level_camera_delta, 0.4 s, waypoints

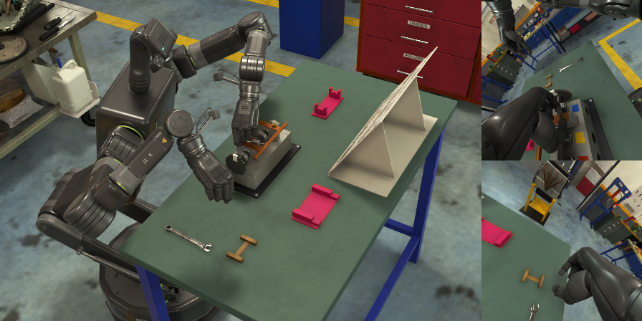R -127 1068 1063, 0 100 0, 73 0 -68, 10, tips 15 29 125, 15 65 126, 6 44 74, -10 40 66, -21 39 59. L -77 1145 1363, 0 100 0, 27 0 96, 0, tips 18 -36 106, 18 -58 109, 6 -44 63, -10 -41 57, -22 -41 52. Camera 2119, -5 67 74, 100 7 0

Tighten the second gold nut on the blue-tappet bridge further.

R499500500t500499500i500500500m500500500r500500500l501500499 L498501498500569501499t502479485i505522483m500499499r499497498l500500500
